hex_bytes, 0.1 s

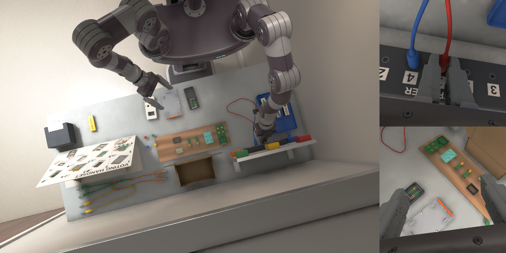R -99 1108 223, 66 63 -41, -35 -23 -91, 94. L 386 1306 47, 13 84 -53, 97 0 24, 12. Base. Camera 1396, 1 100 9, 100 -1 0

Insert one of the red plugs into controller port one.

8008008008008008000008068027F8805809807B7E800800800
